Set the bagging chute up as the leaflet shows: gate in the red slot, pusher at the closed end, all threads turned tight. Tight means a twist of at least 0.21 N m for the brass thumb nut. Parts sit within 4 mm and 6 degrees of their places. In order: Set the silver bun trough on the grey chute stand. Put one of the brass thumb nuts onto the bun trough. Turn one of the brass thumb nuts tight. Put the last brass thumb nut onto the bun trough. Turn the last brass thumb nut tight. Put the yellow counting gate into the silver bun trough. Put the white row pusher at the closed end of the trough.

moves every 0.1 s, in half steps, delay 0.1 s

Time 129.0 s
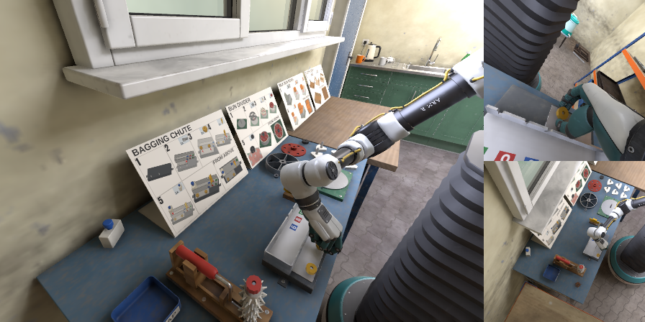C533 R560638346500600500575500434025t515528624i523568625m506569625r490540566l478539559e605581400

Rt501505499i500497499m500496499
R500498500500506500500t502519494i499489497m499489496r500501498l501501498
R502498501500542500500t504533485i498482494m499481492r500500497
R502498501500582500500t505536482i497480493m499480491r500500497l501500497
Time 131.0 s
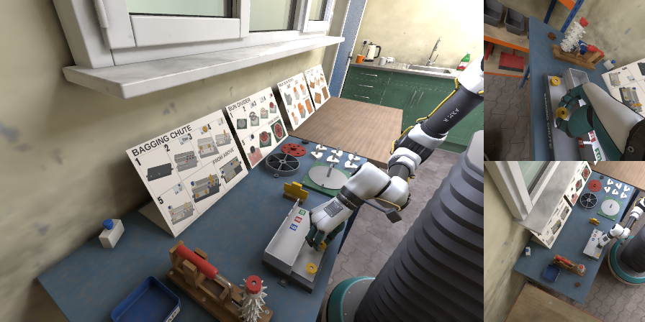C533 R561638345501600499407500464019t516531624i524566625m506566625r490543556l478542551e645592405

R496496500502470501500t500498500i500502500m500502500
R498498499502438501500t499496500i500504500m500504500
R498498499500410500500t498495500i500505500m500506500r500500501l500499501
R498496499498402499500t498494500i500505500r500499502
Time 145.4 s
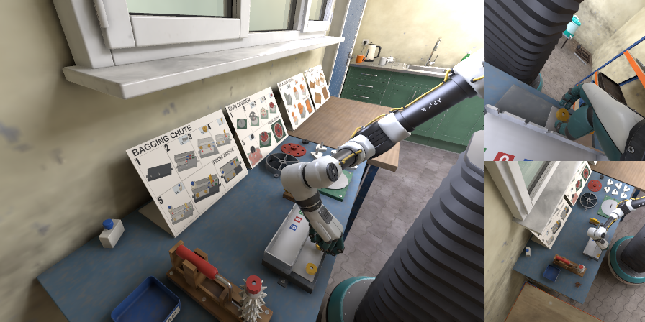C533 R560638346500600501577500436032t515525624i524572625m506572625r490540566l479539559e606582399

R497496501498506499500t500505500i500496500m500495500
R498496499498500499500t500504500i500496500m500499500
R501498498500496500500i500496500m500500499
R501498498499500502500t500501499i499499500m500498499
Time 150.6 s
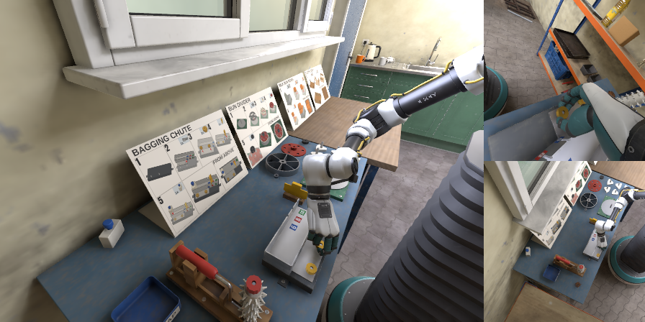C533 R560638346501600500499500400018t515533623i524566625m506567625r490540561l479539555e614575421

R501496498501588503500t503527488i497485495m500486494r500501497l500500498
R499496497502588501500t502519493i498489497m500489496l500500498
R499496497500592500500t501514495i498491497m500492497r500501498l500501498
R499498497502596501500t500514495r499501498
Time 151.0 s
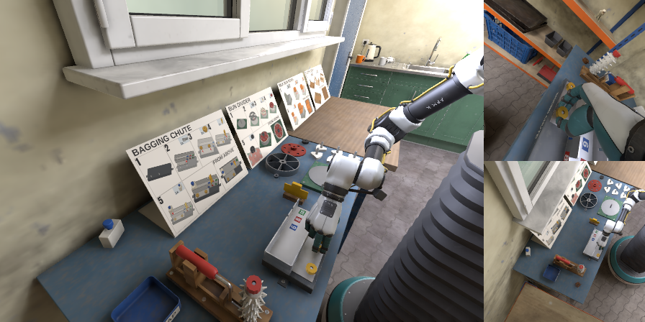C533 R561638346501600500438500421019t516532624i524566625m506566625r490541558l479540553e630581421

R499496497502592501500t500514496i498492498m500493498l500501499
R498496499501562503500t500516495r499501499l500501499
Rt501520493i498490497m500491497r500501499
hold
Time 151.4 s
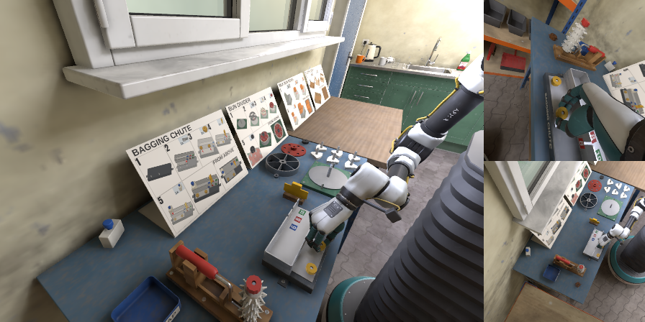C533 R561638345500600499407500464020t516531624i524566625m506566625r490542556l478541551e645592406

Rt501522492i498489497m499490496
Rt500518494i499492498m499493497
R497496501503492499500t500506498i500497499m500498499
R496496500503478499500t500499500i500501500m501502500
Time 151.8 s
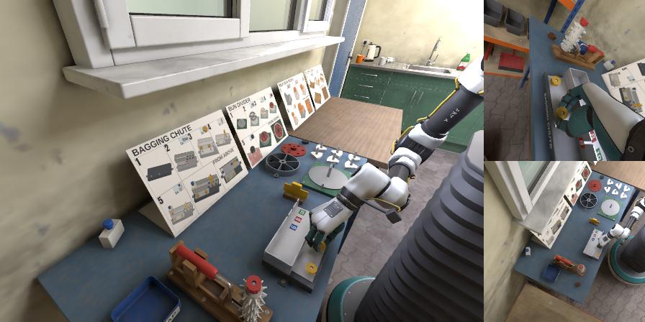C533 R561638346500600499407500464020t516531624i524566625m506565625r490543556l478541551e646592405

R496496500502446501500t499497500i500503500m501504500
R498498499500416500500t498496500i500505500m500506500
R500498500500406500500t498493500i500506500r500499504l500500503
R501496498500406500500t498494500i499502500r500499503l500499503
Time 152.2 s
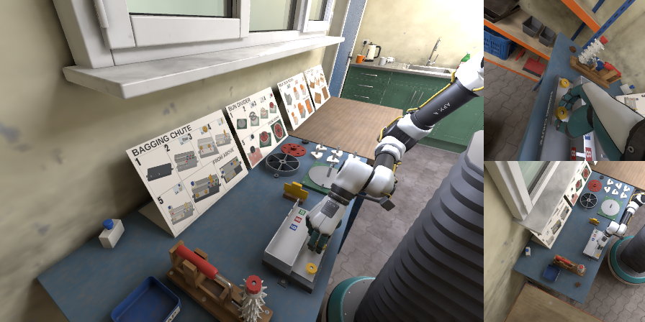C533 R560638346500600500431500427029t516526624i524570625m506570625r490542556l478541551e637587415

R501496498498406499500r500498507l501498506
R500496496498406499500r500500504
R499496497498404499500r500500504l500500503
R501494498498402499500r500500502l500500502
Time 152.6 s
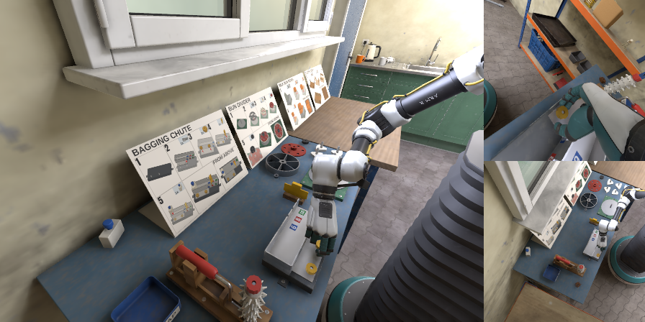C533 R560639346500600501491501400035t515521624i523571625m506572625r490541563l479539557e620576423

R501494498498400499500i500501500r500500502l500500502
R499494497498396499500r500500502
R499494497499394497500
R499494497499424497500r500499501
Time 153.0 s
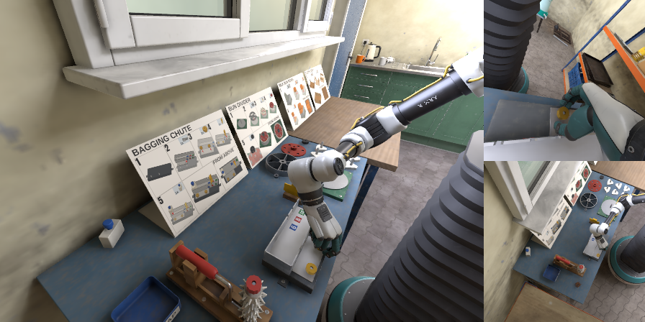C533 R560639346500600500560500420033t517524624i523572625m506572625r490541565l478539559e609579410

R497494498498466499500
Rt498496501m500500501
R498496503500498500500t498495501
Rt498500500i500497500m500497500
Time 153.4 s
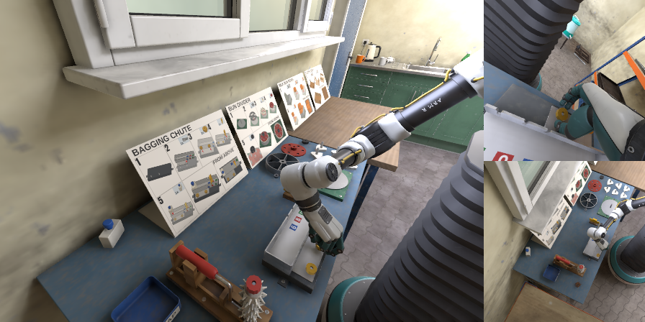C533 R560638346500600500577500436032t516526624i523572625m506572626r490540566l478539559e605582399

R499498502500502500500t499504500i500491500m500494500
R499498502500506500500t500504500i500496500
R500498500500502500500t500503500i500496500m500495500
R500496500500496500500t501506498i500497499m500496498
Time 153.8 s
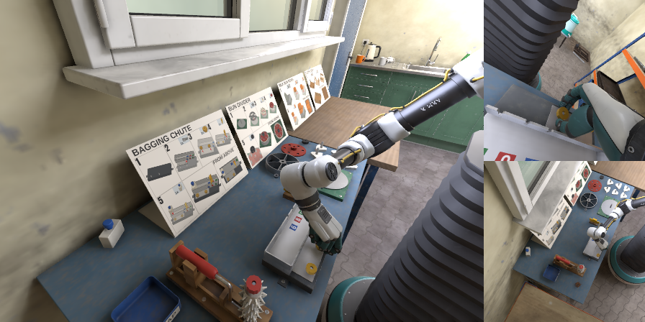C533 R560638346500600500575500434024t515529624i524567625m506568626r490540566l478539559e606582400

Rt502522492i499488497m500488495r500500497l501500498
R500498500500506500500t504535483i498481493m499481491
R502498501500542500500t504535483i497480493m499480491r500500497l501500497
R502496501499582502500m499479491r500500497
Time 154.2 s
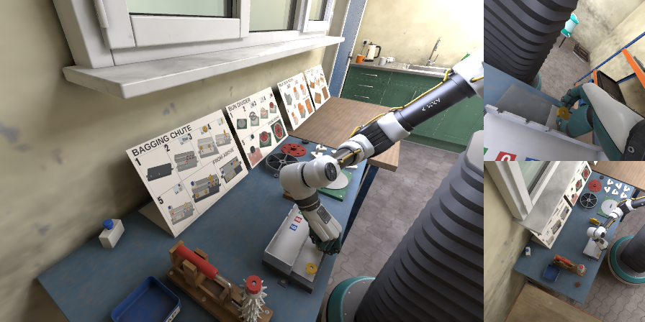C533 R560639346501600500573500432018t515533623i525565625m506567625r490540564l479539557e605581400

R502496501499602502500t504533485m500481492r500500497l500500498
R503496499499602502500t504530486i497482493m500482492r500500497l500500498
R501496498499596502500t503527488i497483494m499483493r500500497l500500498
R501496498499594502500t503524490i497485495m499485494l500501498
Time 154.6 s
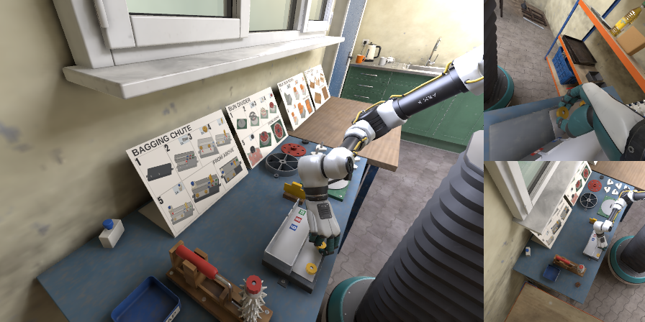C533 R560638346500600500512500401018t515533623i524565625m507567625r490540560l479540555e612576419

R501496498499592502500t503522492i497487496m499486495r500501498l500501498
R498496499499590502500t502520492m500487495r500501498l500501498
R498498499502590501500t501519493i498488496m500488495
R500498500502594501500t500518494m500489496r499501499l500501499
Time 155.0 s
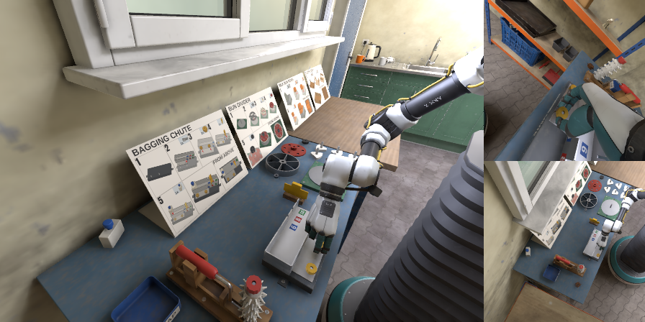C533 R561638346501600499448500414019t517532623i524566625m506566625r490541557l478541552e627579423

R500496500502598501500t499520493i498487496l500501499
R500496500502586501500t500522492i498486496m500488495r500501499
R500496500503550502500
R499496502
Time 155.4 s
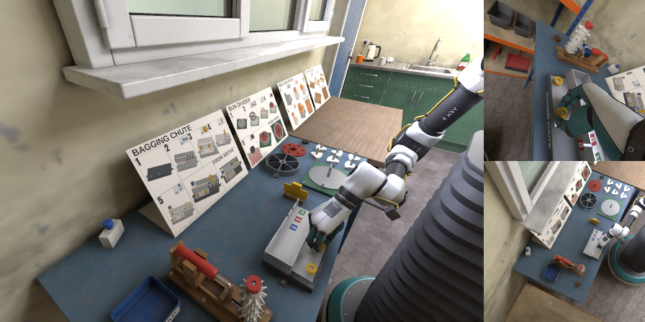C533 R561638345501600499408500462019t517532624i524565625m507566625r490542556l478542551e644591408

R498496503502502501500i498487496r500502499
hold
R499496502t499522492m499489496
R497496501502496501500t499513496i498492498m499493498
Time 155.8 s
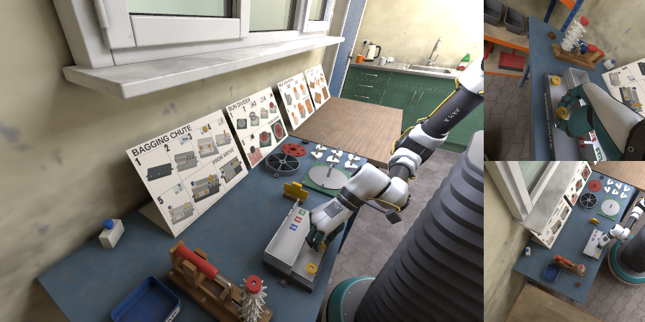C533 R561638346500600499407500464019t517532624i525565625m507566625r490543555l478542551e646592405

R497496501502488501500t500502500i499499500m500499500r500499500
R497496501502470501500t500498500i500502500m500502500
R497498501500436500500t500497500i500504500m501504500
R498498499500410500500t499494500i500506500m500506500r500499502l500499501
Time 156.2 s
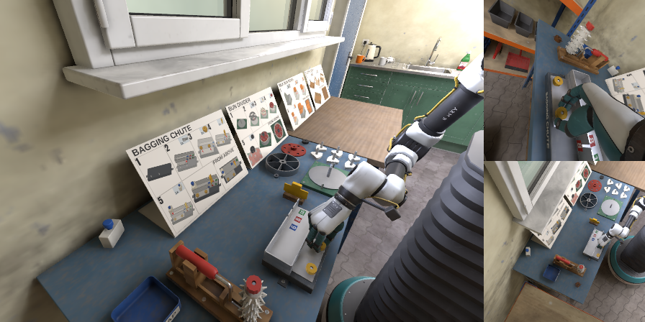C533 R560639346500600500417500444025t518528624i525568625m507568625r490542556l478542551e640589412

R500496500500404500500t498493500i499506500r500499504
R501496498498406499500t498495500i499502500m499502500r500498507l501498505
R502496497498406499500l501499504
R500494496498406499500r499500504
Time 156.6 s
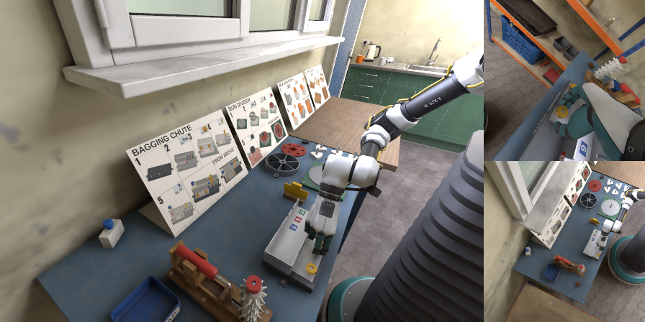C533 R560639346500600501463501407035t516522624i524573625m506572626r491540561l479540554e627580422

R499494497498404499500r499500503l500500502
R499494497498402499500r500500502
R499494497498398499500r500500502l500500502
R500496496498394499500l500500502
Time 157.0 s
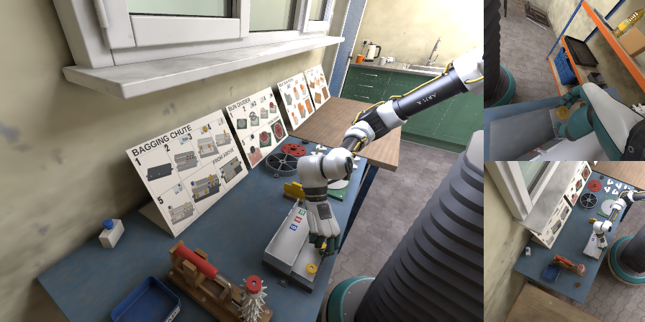C533 R560639346500600501540501408035t516522624i524572625m506572626r490540565l478540557e610578414

R500494496498400499500
R497494496499436497500t497497500
R497494501499476497500l501500501
Rt497495501
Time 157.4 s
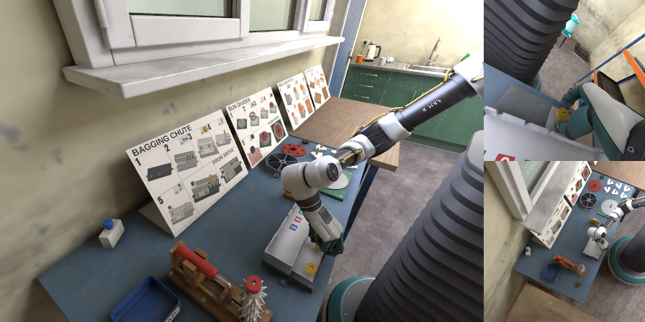C533 R560638346500600500577500436032t517526624i524572625m506572626r490540566l478540559e606582400

Rt497494501
R497496501t498502501i500495500m500495500
R497496498500502500500t500504500
R497496498500506500500t500505500i500495500m500495500
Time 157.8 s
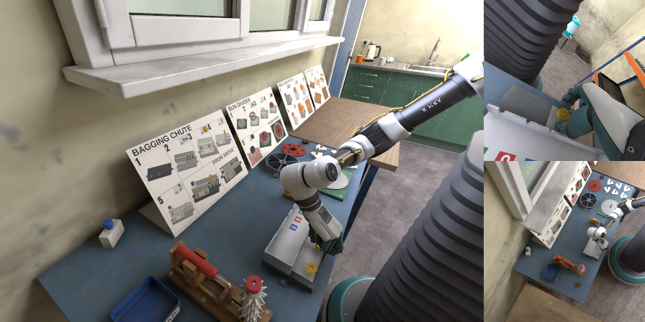C533 R560638346500600500577500436026t515528625i524568625m506569626r490540566l479540559e605582400

R499498497500502500500i500495500m500499500
R501498498499496502500t501505498i500497499m500496498
R501496498499498502500t502516494i499492497m500490496r500500498l500500498
R501496498500510500500t503526489i498487495m500486494r500500497
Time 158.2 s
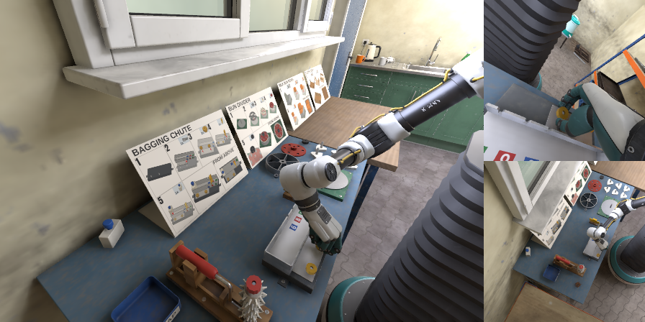C533 R560638346500600500577500436022t515531624i524567625m506568625r490540566l479540559e605582400

R503496499500540500500t503531486i497484494m499484493r500500497l500500497
R504496500500566500500t504534484i497482494m499482492r500500497
R504494500499576502500t504535483m499482492r500500497l501501498
R504496497499580502500t504534484r500500497l501501498
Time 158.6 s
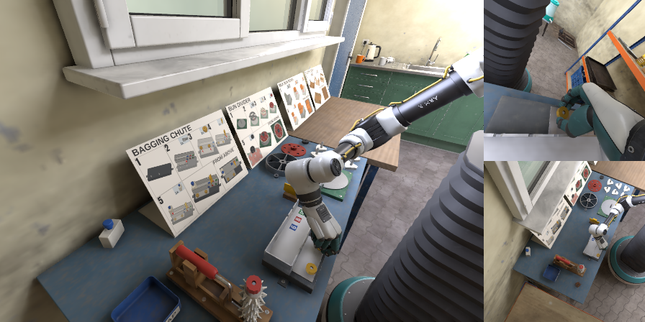C533 R560639346500600501551500414018t515533623i524566625m506567625r490540562l479540556e608579408

R504496497499580502500t504532485m500483493r500500497l500501498
R504494497497572501500t504529487i497484495m500485494l500500498
R502494497498544499500t504527489i498486496m500486495r500501497l500500498
R502494497500516500500t504524490i498487496m500487495l500501498
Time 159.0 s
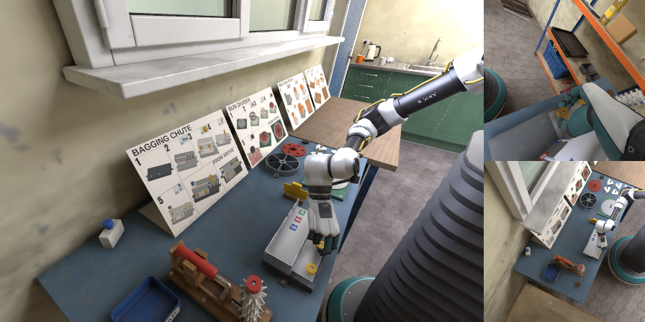C533 R560638346501600500499500400019t514533623i524565625m506567625r490540558l479541553e616575423

Rt504522491i498488496
Rt504520493i498490497m499488496r500501499l500501499
Rt504519493i498491497m499489496
Rm499490496r500501499
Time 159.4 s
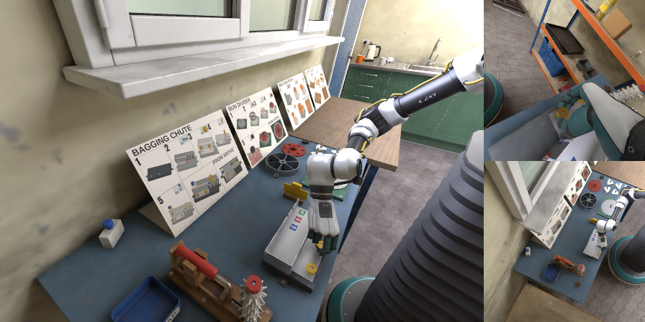C533 R560638346500600500498500400019t514532624i524565625m506567625r490542557l478542551e616575423

Rt504518493r500501499
Rt504519493m500490496
Rt504522492i498489497m500489496
Rt505525490i498488496m500487495
Rt505526490
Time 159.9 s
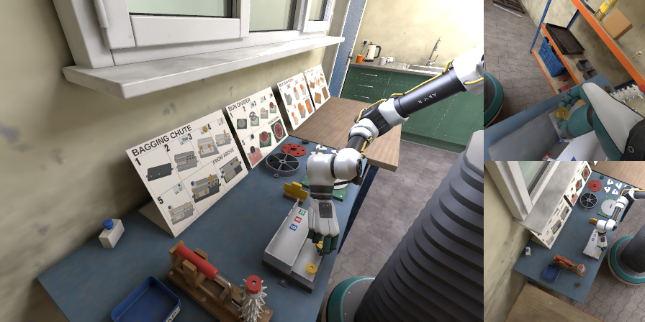C533 R560638346500600500498500400019t514532623i524565625m506567625r490543556l478542551e616575423

Rt505527490i498486496m500486495
R501494498500518500500t505531487i497484495m500484494
R502494497500544500500t505532486m500483493
R502494497500562500500i497483494
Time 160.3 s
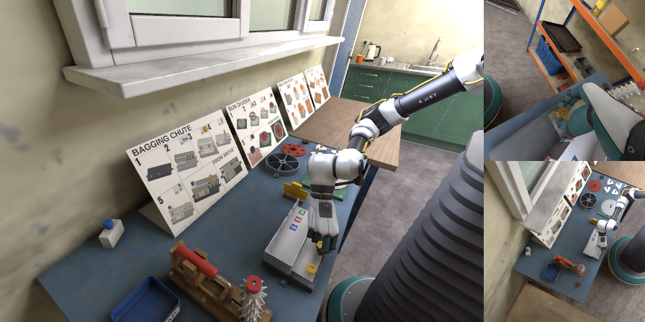C533 R560638346501600500483500401019t515532624i524565625m506567625r490543556l478542551e619576424

R502494497500568500500
R502494497501568503500
R502494497501568503500
R501494498502570501500t510532485i496485494
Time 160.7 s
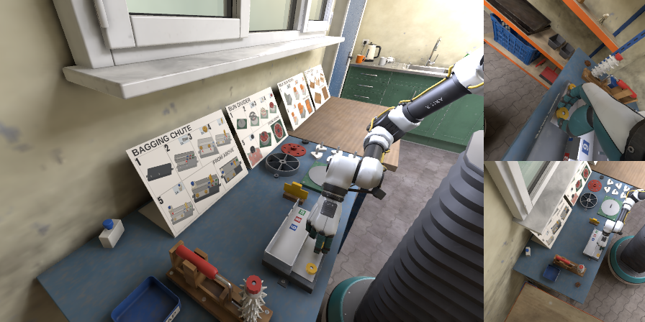C533 R561638346500600499444500417018t511532623i525563625m507567626r490543556l478542551e629581422

R498494499502570501500m498481492
R498494499502570501500t514532485m498480491
R498494499502568501500
R496496503503552502500
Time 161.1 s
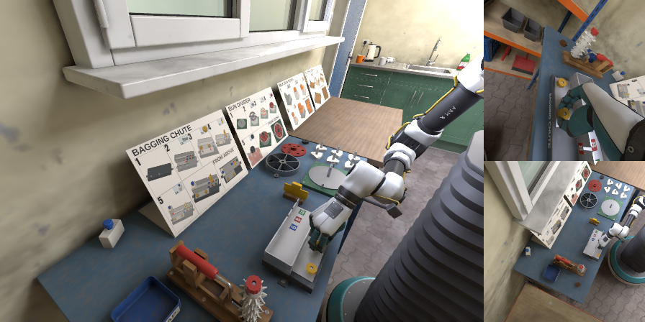C533 R562638344501600499411500454018t512533623i524562624m507569626r490543556l478542551e643590410

Ri498488496
R497496510504508500500t499527488i498488496
Rt494513494m499482492
Rt496513494i499488496
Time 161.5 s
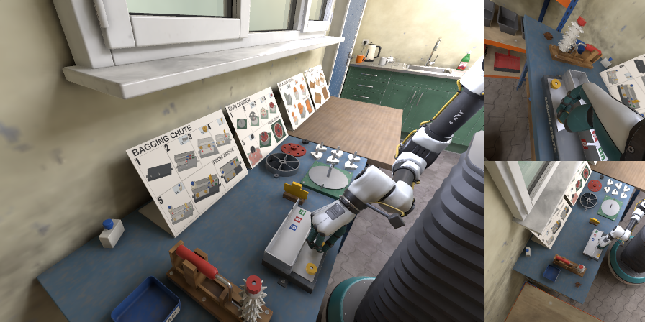C533 R560638343500600498405499470000t526550618i522558624m507564625r490543556l478542551e647593401

R504496509t495509496i499491497m498485494r499500501
R503490499t492493502i500501499m499495497r500498503l501498503
R501484494t489477506i500511501m499505499r500498506l501498506
R503478495t490473506i501513502m500508500l501498507
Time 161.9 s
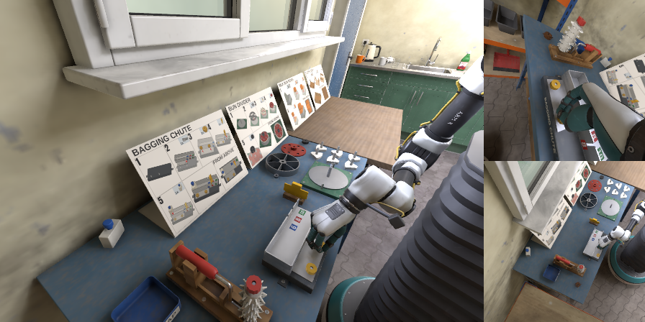C533 R560636342500600499404500471004t523543620i523561624m507563624r490541559l479540554e647594399

R504480500t490473504m500510501
R503484502t495486501m500504501r500500502l500499502
R503490504t499497500r500500502l500500501
R502494508t501502500r500500502l500500501
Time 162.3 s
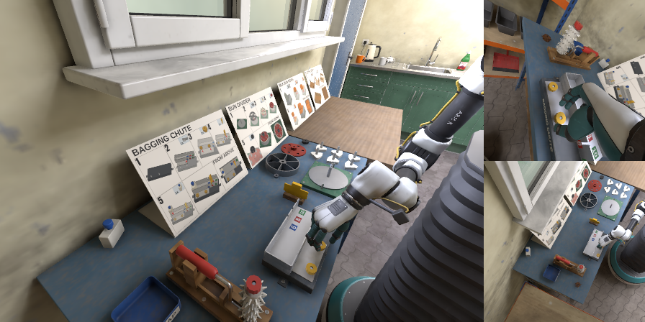C533 R561633343500600500404500471038t514519624i524571626m507572625r490540563l479539559e647594399

R503496511r500500502
R502498508r500500502
R503498504
R502498501
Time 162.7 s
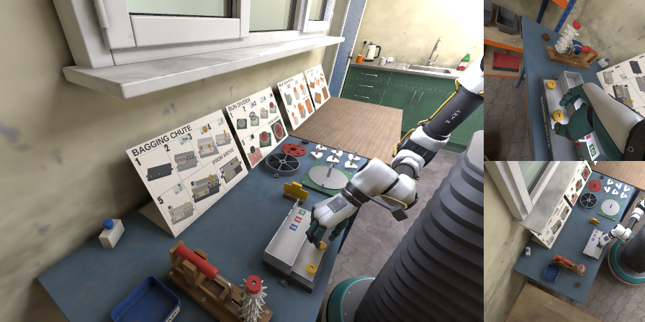C533 R561633345500600500404500471035t515521624i524571626m507572625r490540565l479539560e646593402

hold
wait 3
R499500497
hold
hold
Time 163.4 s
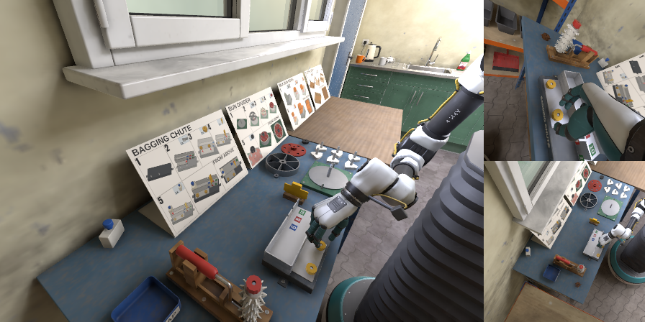C533 R561633345500600500404500470035t515521624i524571626m507572625r490540566l479539560e646593403

R501496498i500501500
R501478498
R501458498
R501450498
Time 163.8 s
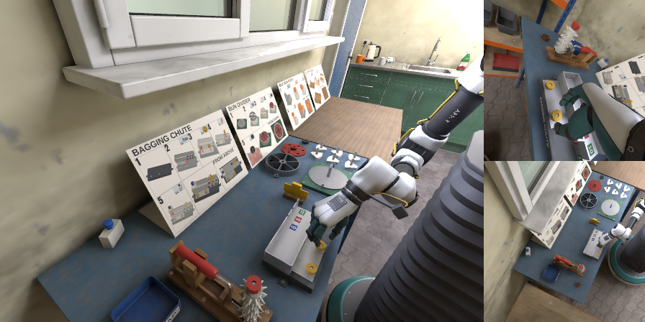C533 R561630345500600500404500471036t515521624i524572626m507572625r490540566l479539560e646593403

R501456498
R501472498
hold
hold
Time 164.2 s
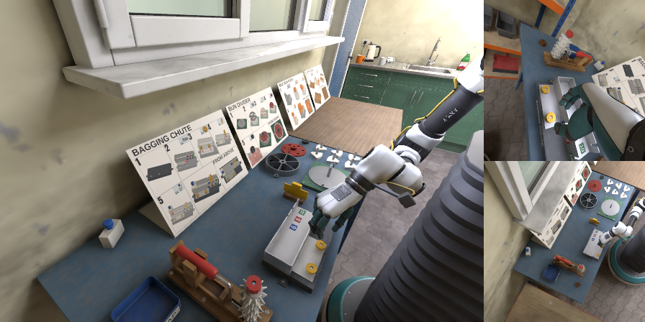C533 R561623345500600500404500471036t515521624i524572626m507572625r490540566l479539560e643592405

hold
B496500495
B485499481
B471498464
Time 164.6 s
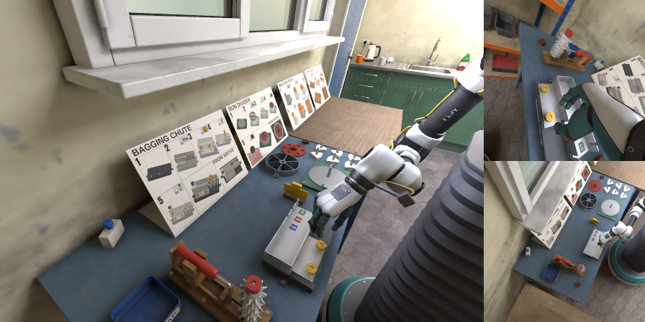C533 R561624347500600500404500472036t515521624i524572626m507572625r490540566l479539560e644592405

B459498450
B456498446
B460498451
B471499463
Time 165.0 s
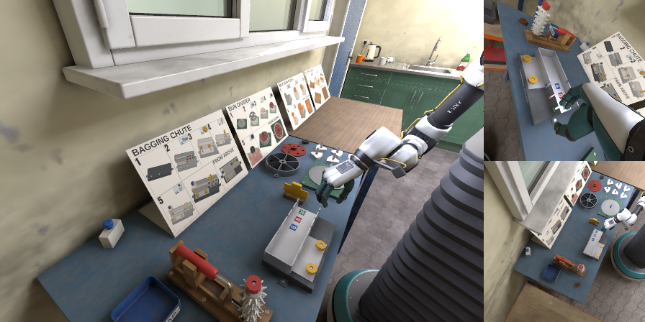C533 R579623381500600499401500487036t515521624i524572626m507572625r490540566l479539560e669592425

B486500482
hold
hold
hold
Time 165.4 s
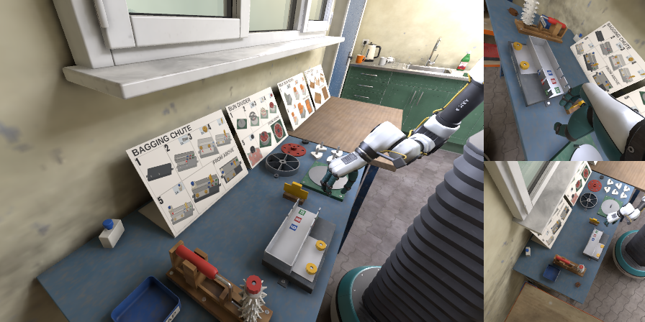C533 R581623385500600500400500491036t515521624i524572626m507572625r490540566l479539560e673593426

hold
hold
hold
hold
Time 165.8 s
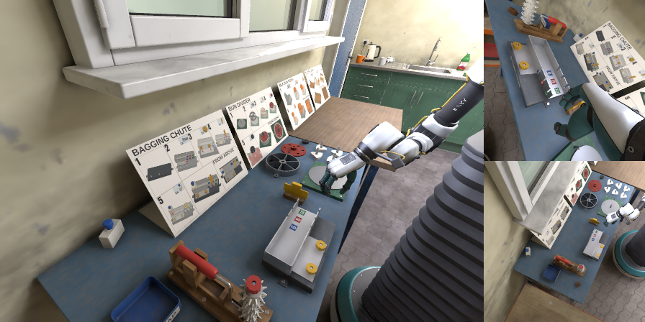C533 R581623386500600500400500491036t515521624i524572626m507572625r490540566l479539560e673592427

hold
hold
hold
R483494509500484500500
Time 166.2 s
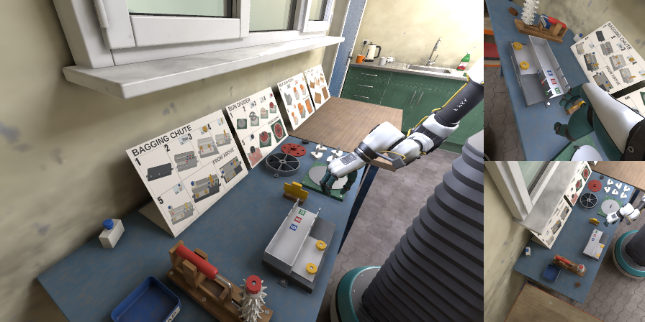C533 R581623385500600500400500491036t515521624i524572626m507572625r490540566l479539560e674592427

R468490521500468500500
R455488532500458500500
R448488535500452500500
R443486537500446500500
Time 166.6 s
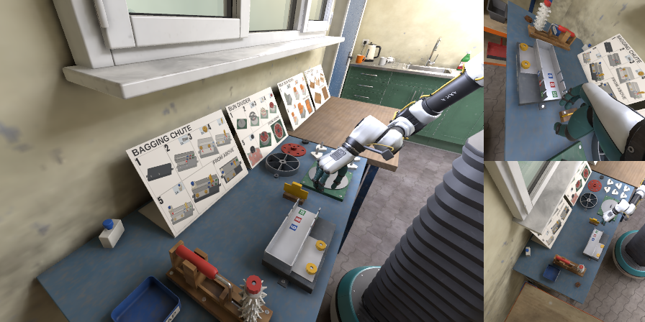C533 R572622392500600500407500463036t515521624i524572626m507572625r490540566l479539560e659577450

R443486537500442500500
R440484538498442499500
R443484537498446499500
R447484533499454502500
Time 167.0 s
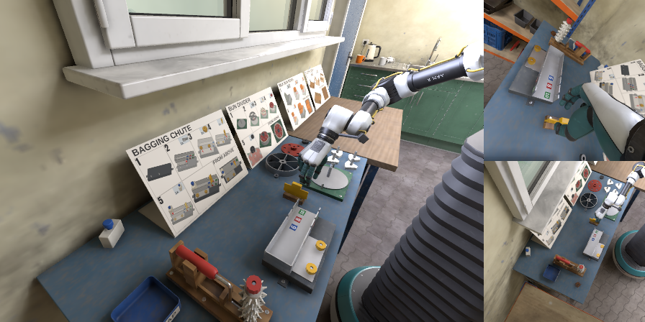C533 R562620399501600500426501432036t515521624i524572626m507572625r490540566l479539560e644559462

R459486525499464502500
R476490514500476500500
R490492506500488500500
R497496501500496500500
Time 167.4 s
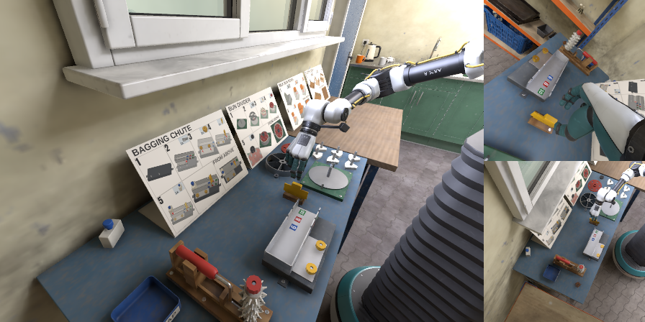C533 R554618404500600500444500417036t515521624i524572626m507572625r490540566l479539560e635552462

hold
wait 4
R504498497
hold
R503496499
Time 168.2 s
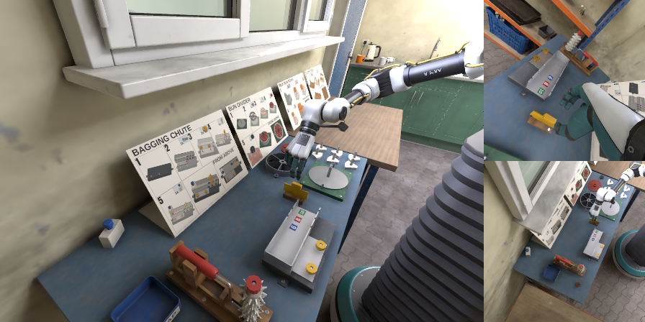C533 R554618404500600500445500417036t515521624i524572626m507572625r490540566l479539560e635552461

hold
hold
R504514497
R505532498
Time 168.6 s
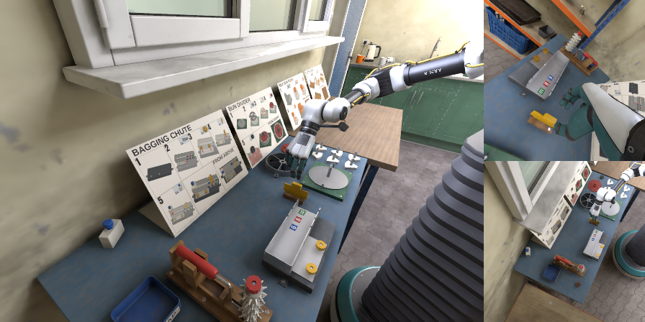C533 R554618404500600500445500417036t515521624i524572626m507572625r490540566l479539560e635551462

R505546498
R504548500500502500500
R503538499
R501524498
